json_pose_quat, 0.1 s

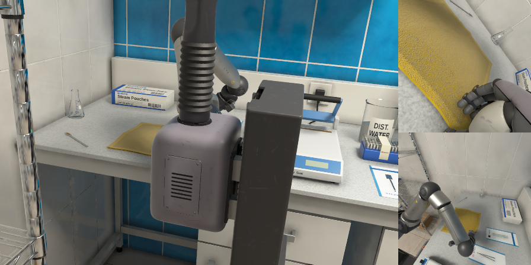R 148 -529 14, 0 0 -100, 100 -2 0, 32, tips 13 17 104, 18 62 105, 3 61 105, -10 63 102. Camera -132 692 481, 22 -91 -35, -96 -26 6
{"arm": {"position": [0.148, -0.529, 0.014], "rotation": [0.001, 0.716, 0.698, 0.000], "gripper": 0.032, "thumb": [0.013, 0.017, 0.104], "index": [0.018, 0.062, 0.105], "middle": [0.003, 0.061, 0.105], "ring": [-0.010, 0.063, 0.102]}}

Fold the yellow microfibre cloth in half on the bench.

{"arm": {"position": [0.148, -0.529, 0.013], "rotation": [-0.001, 0.716, 0.699, -0.001], "gripper": 0.030, "thumb": [0.013, 0.020, 0.104], "index": [0.018, 0.061, 0.105], "middle": [0.003, 0.061, 0.106], "ring": [-0.010, 0.057, 0.102]}}
